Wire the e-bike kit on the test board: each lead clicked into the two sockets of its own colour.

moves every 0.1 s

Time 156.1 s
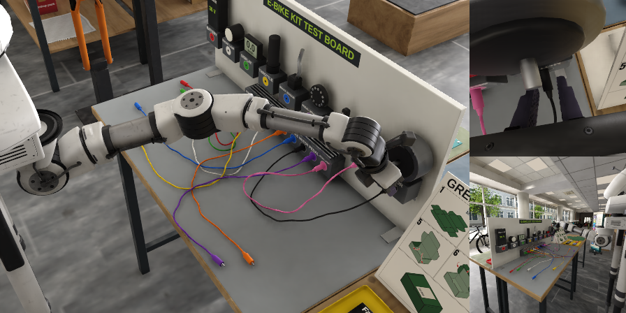C542 R585713463545586524547500412025e477677484

R476479490500517500500
R464484490500519500500e479483548
R454491490499519500500e473484553
R448495489499519501500e470488551
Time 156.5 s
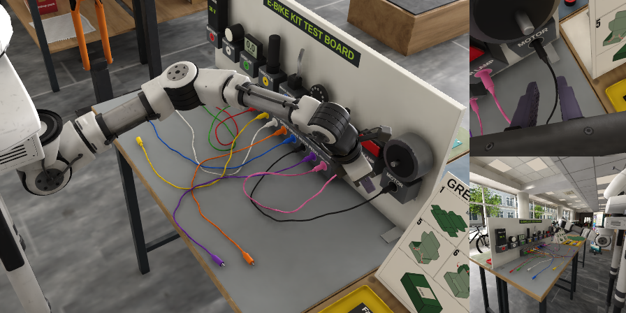C542 R570708459550586512523500403025e469670502

R446498489499519501500e470493547
R445500489500520501500e470498543
R445502490500520501500e470500539
R446504490499520501500e471503535
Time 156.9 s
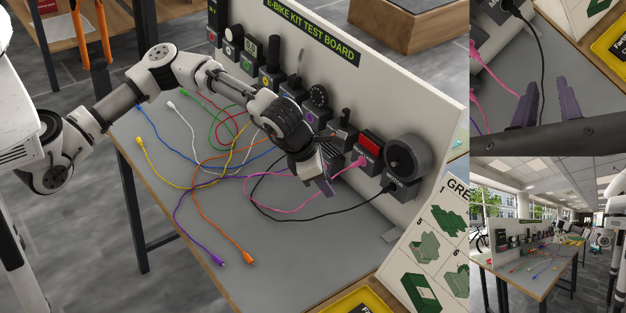C542 R548708455551586498496501400025e457668519

R446507490499519501500e472507533
R446510490499519501500e473510530
R446513489500520501500e474512528
R447515490500520501500e474514526
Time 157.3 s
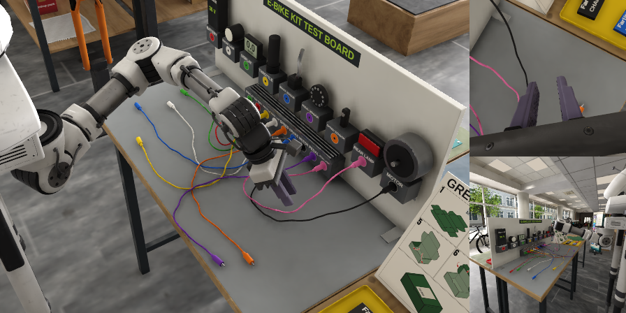C542 R527712451548586485469501405025e446671532

R447516490499520500500e475517524
R447517490499519501500e476519522
R449520490500519501500e479521519
R452524491500518501500e480521516
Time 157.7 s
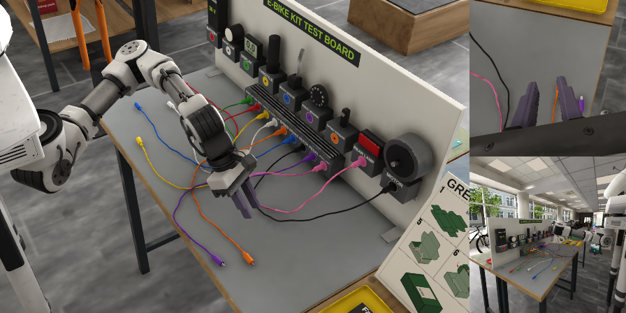C542 R506720448542587473445501416025e437678541

R459528492500515500500e482520514
R468531494500511500500
R477534496500509501500
R483535497499507501500
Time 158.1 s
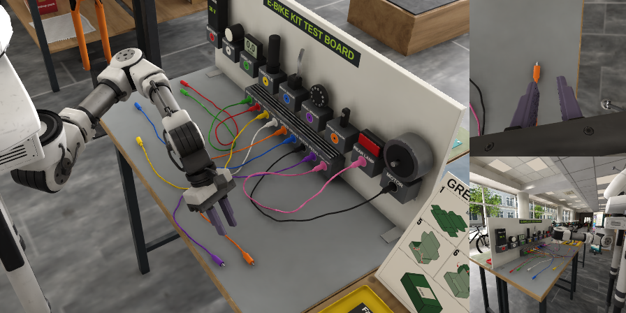C542 R494732446537587467433500426025e431687546

R486535497500506500500
R486534497500505500500e495517503
R488529497500504500500e496513502
R491522499500503500500e495510503
